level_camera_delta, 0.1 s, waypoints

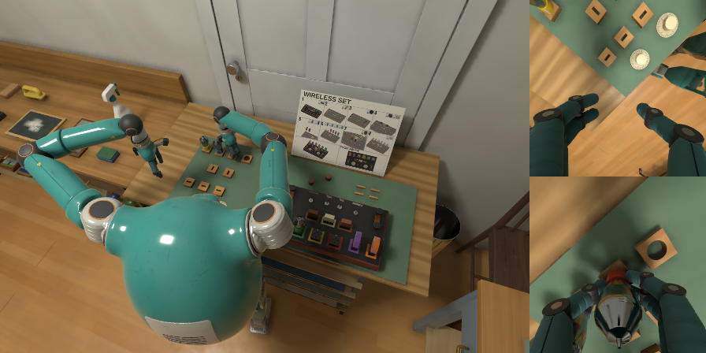R -240 1070 880, 0 100 0, 56 0 -83, 23, tips 0 -22 145, 12 18 147, -12 18 147. L -487 902 684, 0 100 0, 32 0 -95, 51, tips 0 35 145, 12 -34 147, -12 -34 147. Base. Camera 1118, -7 82 56, 100 8 0

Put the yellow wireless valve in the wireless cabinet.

R500470500499500500485t500510497i500491498m500492498 L526500550500447501499t500500499i500499500m500499500 B500500500
